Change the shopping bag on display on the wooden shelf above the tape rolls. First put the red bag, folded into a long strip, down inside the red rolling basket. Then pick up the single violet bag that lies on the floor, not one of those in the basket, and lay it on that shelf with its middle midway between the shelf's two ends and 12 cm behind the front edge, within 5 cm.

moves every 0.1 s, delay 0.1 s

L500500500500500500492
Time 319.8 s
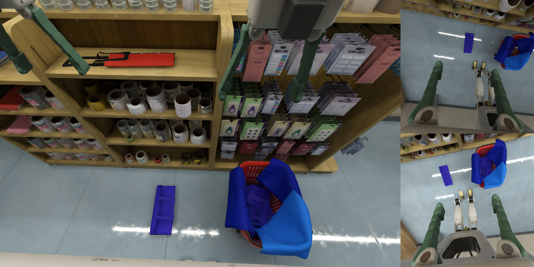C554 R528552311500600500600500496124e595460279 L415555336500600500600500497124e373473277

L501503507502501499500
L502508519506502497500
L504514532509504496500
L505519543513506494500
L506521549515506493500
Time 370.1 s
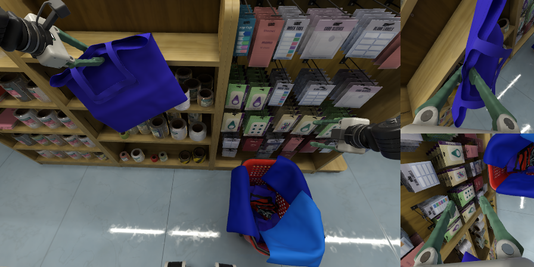C554 R610624341500579562489561422065e661563240 L420562374522567571543558431002e352544283

L501464506499503503500e502457506
L502463506498504503500e503458505
L502462505498504503500e505457505
L502460505499503503500e507457502
L503458506499503504500e510455502
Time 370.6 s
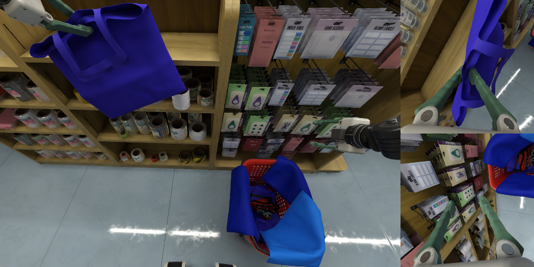C554 R610623341500579562489562422065e661563240 L421544377523570567536558427002e354520285

L503457507499504504500e513454501
L503454507499504504500e515454499
L502450508499504504500e520450498
L502447511499504505500e527447498
L502446514499505506500e534447499
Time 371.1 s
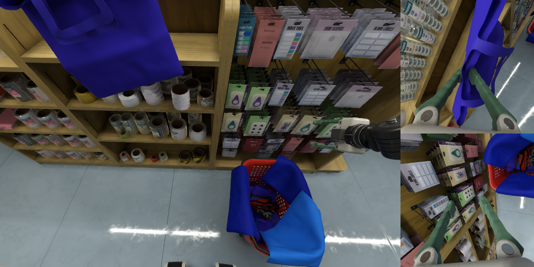C554 R610623341500579562489561422065e661563240 L423514382523574563523558422002e365493285

L503451522501504507500e539450499
L501457530504502508500e542457501
L499466539506501508500e543471507
L498475546508501508500
L497486552510500508500
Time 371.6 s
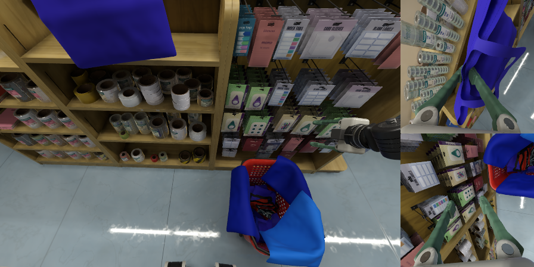C554 R610624341500579562489562422065e661563240 L422496399516573566512565425002e389473288

L496495555511499508500
L496501556511499508500
L496503556512499508500
L497504549511499507500
L498505538508499505500
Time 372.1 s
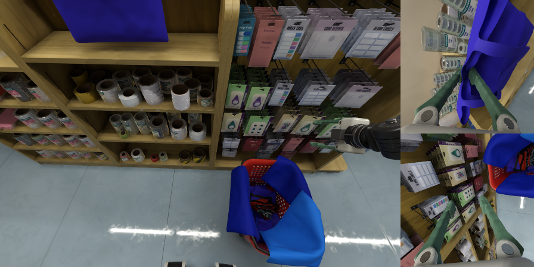C554 R610624341500579562489561422065e661563240 L420494427506561579501579439002e408477299

L499504524505499503500
hold
hold
L499501500
hold
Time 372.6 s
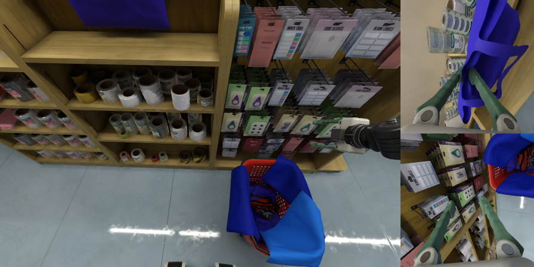C554 R610624341500579562489562422065e661563240 L420495433504557582500582443002e413480302

hold
hold
hold
R500500500
hold
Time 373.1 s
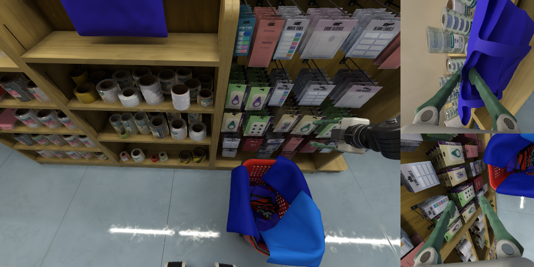C554 R610624341500579562489562422065e661563240 L420495433504557582500582443002e413480302

hold
hold
hold
hold
hold
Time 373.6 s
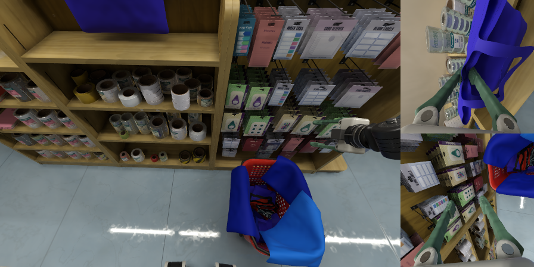C554 R610624341500579562489561422065e661563240 L420495433504557582500582443002e413480302

hold
L500511501
L500523501
L498532500500500499500
L497538497
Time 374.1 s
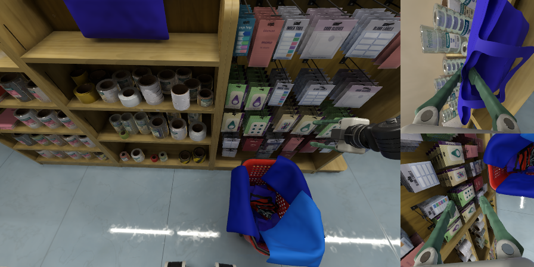C554 R610624341500579562489561422065e661563240 L420504433503557582500582442002e403484302

L499541489
L500541481
L499539476
L499540475
L500541475499500500500
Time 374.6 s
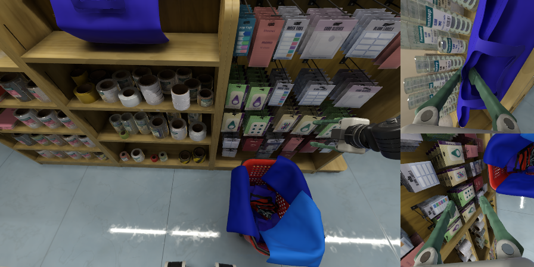C554 R610624341500579562489562422065e661563240 L419528422503557582501582443002e379495298

L500542478
L500542488
L501542500e492518502
L501539513e502516508
L501534523e510516513
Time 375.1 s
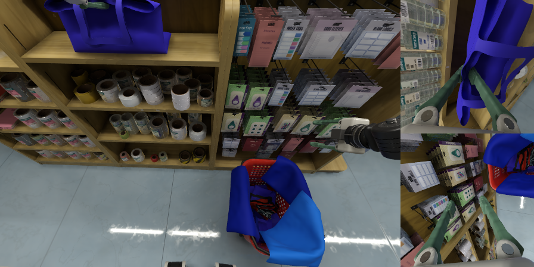C554 R610624341500579562489562422065e661563240 L419549420503558582501582442002e372505297

L502531527e514516515
L502529526
L501527523
L501526521
L501525521
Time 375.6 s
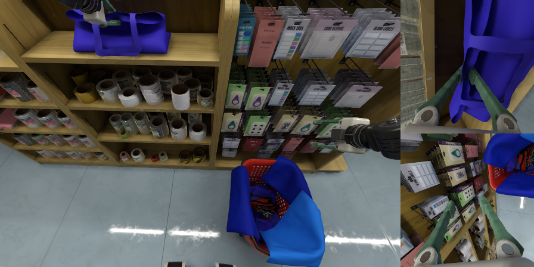C554 R610624341500579562489561422065e661563240 L420564433503558581501581442002e380514305

L501525520
L501521516
L500516512
L500509506
hold
